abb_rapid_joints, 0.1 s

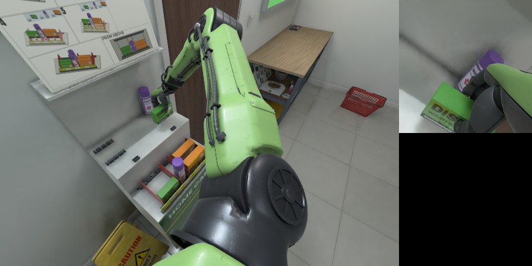R joints -57 124 75 9 132, 545 -538 1095, 0 1 -100, 99 -16 0, 31, tips 15 25 124, 24 71 125, 6 71 125, -10 42 56. Torso joints 859. Base. Head -62 48. Camera 88 -71 1612, 31 -59 -74, -88 -47 0
MoveAbsJ [-56.7,124.0,74.7,9.2,131.5], vmax, fine, tool0;
g_MoveTo 30.8;
Set_thumb [14.8,24.9,124.1];
Set_index [24.1,70.5,125.2];
Set_middle [5.9,70.9,124.7];
Set_ring [-10.0,42.5,56.3];
Set_torso [858.8];
Set_base [0.0,0.0,0.0];
Set_head [-61.9,48.0];

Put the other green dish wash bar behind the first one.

MoveAbsJ [-55.2,125.7,80.8,3.4,132.2], vmax, fine, tool0;
g_MoveTo 16.0;
Set_thumb [16.9,45.9,118.2];
Set_index [22.8,59.4,122.6];
Set_middle [5.5,63.0,122.4];
Set_ring [-9.9,42.1,57.0];
Set_head [-61.8,48.0];
